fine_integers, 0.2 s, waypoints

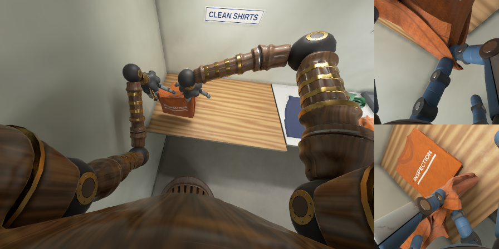R 710 24 1163, 57 -7 -82, -77 28 -57, 4, tips 0 8 175, 115 0 177, 0 32 176, -116 0 177. L 726 255 1163, 57 -14 -81, -76 28 -58, 0, tips 0 38 178, 115 0 177, 1 22 166, -116 0 177. Base. Head 5 60. Camera 104 7 1770, 49 4 -87, 9 -100 0
70957,2440,116270,-15579,21274,-5775,367,0,845,17453,11549,2,17723,-12,3172,17591,-11553,3,17725,72595,25548,116295,-15488,21662,-6577,0,0,3838,17818,11548,0,17723,55,2152,16565,-11553,2,17696,0,0,0,861,10472

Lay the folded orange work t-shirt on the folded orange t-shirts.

70992,2391,114869,-15645,21346,-5725,0,0,2391,16332,11591,2,17676,-6,656,16167,-11596,2,17678,72626,25510,114877,-15519,21738,-6422,0,0,1711,16756,11603,0,17669,-7,3361,15512,-11513,2,17751,-6,-2,0,852,10470
